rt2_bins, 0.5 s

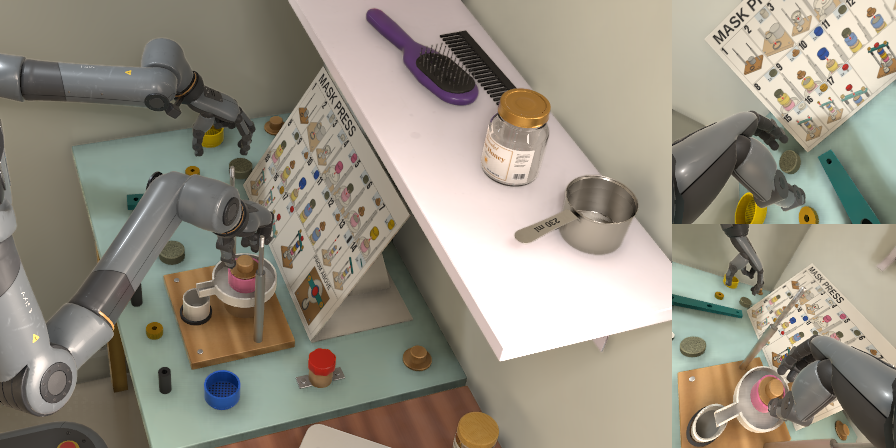R 469 -34 144, 0 2 -100, 77 64 1, 36, tips 17 21 123, 26 73 125, 6 73 124, -13 41 62. L 524 311 81, -1 0 -100, -100 7 1, 68, tips 17 -4 124, 27 -89 125, 6 -89 124, -13 -40 66. Base. Camera 139 -1202 1350, 29 67 -68, 94 -32 8

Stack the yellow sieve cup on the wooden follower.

0 64 87 111 126 129 111 158 128 128 128 128 128 128 128 128 128 128 128 130 135 209 115 128 128 173 74 128 128 128 128 128 128 128 128 128 128 128 128 128 128 128
